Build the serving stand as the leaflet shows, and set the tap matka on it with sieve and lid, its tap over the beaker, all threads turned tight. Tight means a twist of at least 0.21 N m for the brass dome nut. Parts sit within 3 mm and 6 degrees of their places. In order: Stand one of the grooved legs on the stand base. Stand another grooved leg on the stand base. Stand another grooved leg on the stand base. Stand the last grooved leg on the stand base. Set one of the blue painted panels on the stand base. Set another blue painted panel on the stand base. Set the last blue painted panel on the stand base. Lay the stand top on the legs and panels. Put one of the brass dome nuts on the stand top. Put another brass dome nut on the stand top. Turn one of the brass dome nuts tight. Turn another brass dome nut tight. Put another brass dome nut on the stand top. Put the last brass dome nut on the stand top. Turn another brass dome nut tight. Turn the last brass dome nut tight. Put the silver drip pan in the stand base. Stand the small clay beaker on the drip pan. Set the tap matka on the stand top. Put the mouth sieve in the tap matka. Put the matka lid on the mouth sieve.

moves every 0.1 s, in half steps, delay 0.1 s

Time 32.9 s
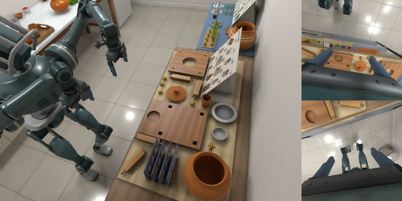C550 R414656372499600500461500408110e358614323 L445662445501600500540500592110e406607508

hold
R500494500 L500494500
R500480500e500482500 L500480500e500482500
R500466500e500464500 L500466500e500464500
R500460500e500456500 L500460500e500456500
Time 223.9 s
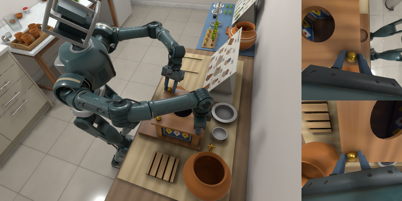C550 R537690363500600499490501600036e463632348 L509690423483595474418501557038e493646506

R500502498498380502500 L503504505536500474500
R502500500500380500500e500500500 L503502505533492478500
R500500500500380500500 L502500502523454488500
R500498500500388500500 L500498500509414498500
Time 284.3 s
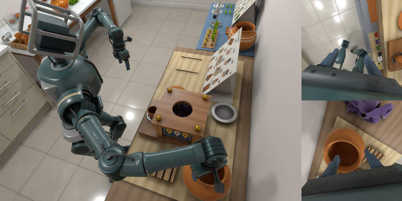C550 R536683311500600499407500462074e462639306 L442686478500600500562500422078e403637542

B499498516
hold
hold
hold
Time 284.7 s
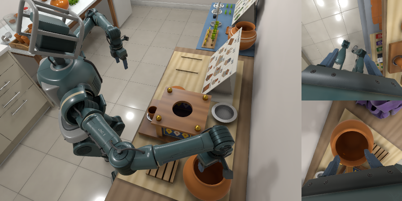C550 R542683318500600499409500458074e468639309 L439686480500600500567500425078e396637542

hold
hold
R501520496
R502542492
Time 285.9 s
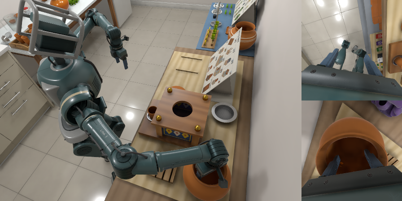C550 R542704317500600499409500458078e467644308 L439686480500600500566500425078e397637542

hold
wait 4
R500500500
R500490500
R500480500
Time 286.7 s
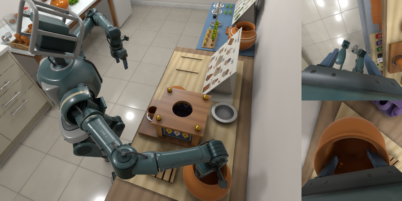C550 R542704317500600499409499458089e468644308 L439686480500600500566500425078e397637542

R500472500
R499466504
R499472504
hold
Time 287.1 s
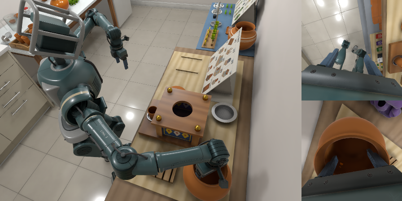C550 R542702316499600499409499458089e467644308 L439686480500600500566500425078e397637542

hold
hold
hold
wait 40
R500464502
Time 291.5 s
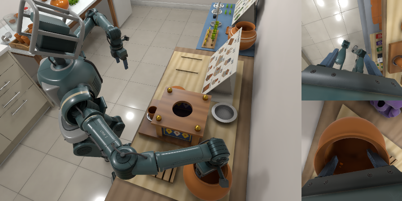C550 R542701316500600499409499458089e467644308 L439687480500600500566500425078e397637542

R499438504
R499414506
R495406507
R496400511e506470509
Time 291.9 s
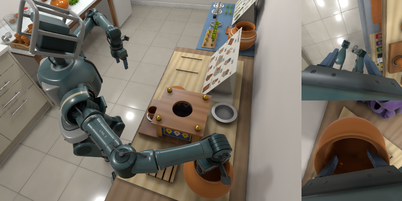C550 R542691317499600499409499458089e468642308 L439687480500600500566500425078e397637542

R495402515e509462514
R494402519500498498500
R493402525500494498500
R492406533502480498500
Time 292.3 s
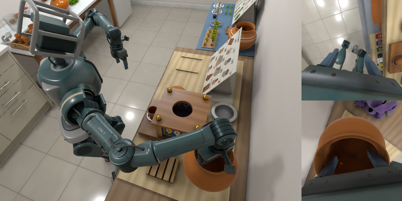C550 R541672319499600499410499457088e469635311 L439687480500600500566500425078e397638542

R488412542502466500500
R485422556500456500500
R483434566500452498500
R482454574500450498500
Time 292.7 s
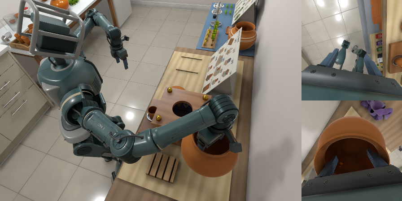C550 R539655328499600499422499438088e471628315 L439686480500600500566500425078e397638542

R479470577500450498500
R479482577500452500500
R479486575500452500500
R481488576500452500500e507484516
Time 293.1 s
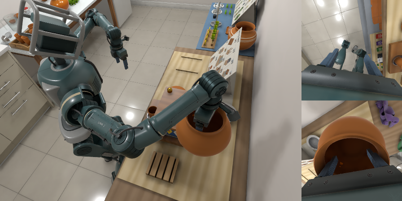C550 R535650344499600499450499413088e472626318 L439687480500600500566500425078e397638542

R481486578502450498500e509482518
R479486575502452500500e512484523
R477486575500452500500e515484527
R478486579500452500500e513482529
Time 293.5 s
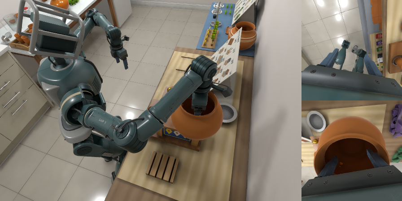C550 R532649361500600499486499401088e475624321 L439687480500600500566500425078e397637542

R478488583500452500500
R477492585500452500500
R477498585500456500500
R478512581500464500500
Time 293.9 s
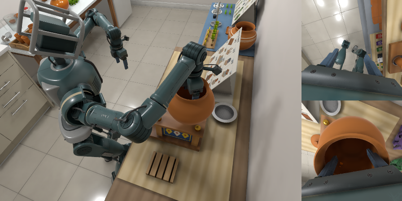C550 R527649378500600499523499403088e478621328 L439687480500600500566500425078e397637542

R480524570500474500500
R488534542500486500500
R495534515
R498518500
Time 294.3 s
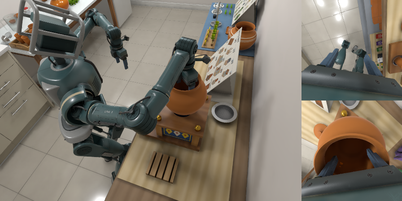C550 R524656393500600499543499410088e482621334 L439687480500600500566500425078e397637542

hold
hold
hold
hold
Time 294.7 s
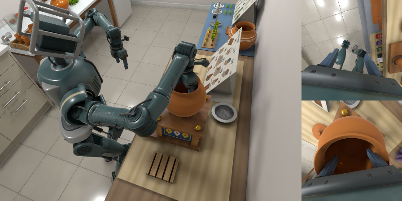C550 R524659393500600499543499410088e482623333 L439687480500600500566500425078e397637542

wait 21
R496494501502500502500
R496496501
R496502501500500502500e498494502
R498508500
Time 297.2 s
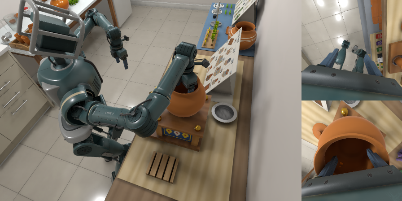C550 R523660393499600499542500409088e482623333 L439687480500600500566500425078e397637542

R498512502
R498514500
R498516500
R498514500
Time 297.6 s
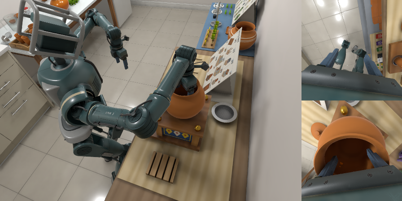C550 R523664393499600499543500410088e482624333 L439687480500600500566500425078e397637542

R498504500
hold
hold
hold
R496504501500500500490
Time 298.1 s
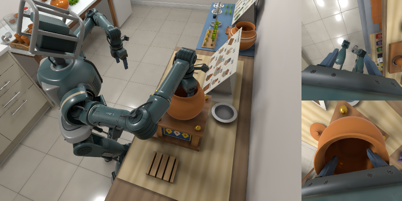C550 R523666393499600499542500409088e482625332 L439687480500600500566500425078e397637542

R496504501500500500490
R496502499500500500490
R500502498500500502496
hold
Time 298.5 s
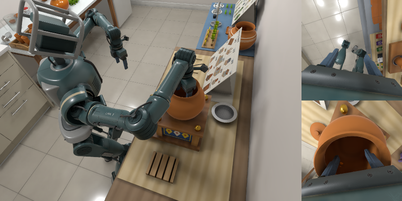C550 R523666393499600499542500409074e482625332 L439687480500600500566500425078e397637542

hold
hold
hold
R500476500 L498498522500498500493
R500448500 L497498546500496500500
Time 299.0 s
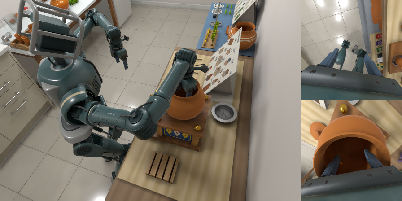C550 R523666393498600499542500409074e482625332 L439686480500600500566500425078e397637542

R498416502 L494498574500494500496
R493402503e491456523 L494498593500494500500
R466414516 L493496607500492500500
R433442530500500498500e481462502 L492496615502490500500
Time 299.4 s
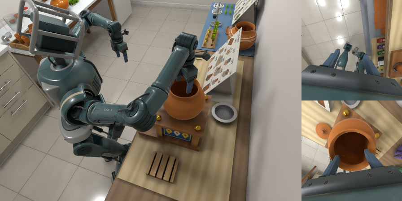C550 R520646394498600499542500409074e481617336 L438686501500600500570500429070e379641547

R406480541e479468492 L491496617502488500500
R391510546e483480491 L491496617502488500500
R386524549e489486496 L493496617500488500500
R386524549e493486505 L493496619500488500500
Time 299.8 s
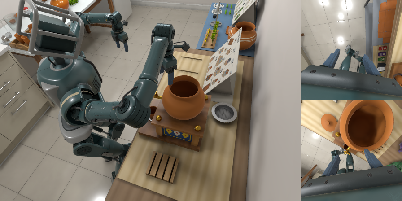C550 R501645403500600499542499409074e478612335 L436685523500600500576500435070e368643548

R386522549e495480515 L493496617502488498500
R388526550502500500500e495478524 L493496617502488498500
R400540544e499482526 L493494617502488500500
R420554535e511496529 L493494617502488500500
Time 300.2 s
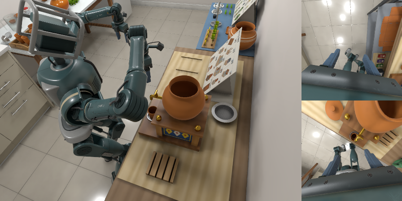C550 R477650413501600500542499409074e476608338 L434684548500600499581499442070e360645548

R453556521e517510520 L495496617502488500500
R484548509 L496496615502488500500
R498528502 L495496607502490498500
R500510500 L497496597502492498500
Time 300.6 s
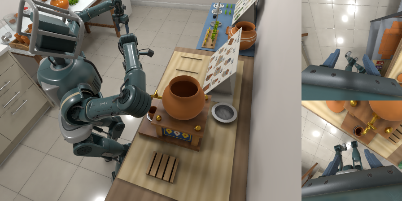C550 R469661417500600500542500409074e479609342 L432683576500600499586499450070e364644548

R500502500 L498496575
L500498551502498500500
L503498525
hold
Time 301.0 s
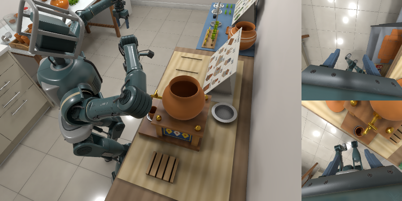C550 R469662417500600500542500409074e479609342 L431683588500600500588500452070e368644548

hold
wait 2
L500500500
B500500498
B500501493
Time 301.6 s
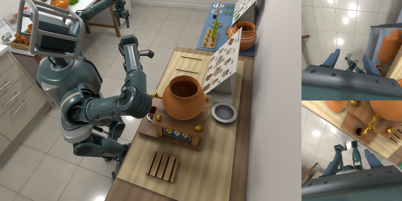C550 R469661417500600500542500409074e479609342 L431683588500600500588500452070e369644548

B500502486
B500503479
B501503471
B501504464
